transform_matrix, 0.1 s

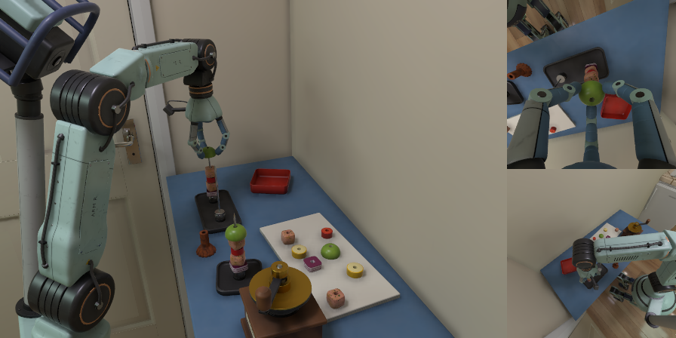R 379 220 167, 0 0 -100, 90 44 0, 36, tips 0 -26 147, 23 14 146, -23 13 147. Base. Camera -15 -738 605, 43 79 -44, 86 -51 -5
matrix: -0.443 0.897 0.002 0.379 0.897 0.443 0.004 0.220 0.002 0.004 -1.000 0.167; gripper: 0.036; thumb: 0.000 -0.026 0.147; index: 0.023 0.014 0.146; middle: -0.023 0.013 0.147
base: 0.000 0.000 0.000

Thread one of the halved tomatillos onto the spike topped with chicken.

matrix: -0.443 0.897 0.003 0.379 0.897 0.443 0.004 0.220 0.002 0.004 -1.000 0.140; gripper: 0.022; thumb: 0.000 -0.021 0.145; index: 0.017 0.010 0.144; middle: -0.016 0.009 0.144
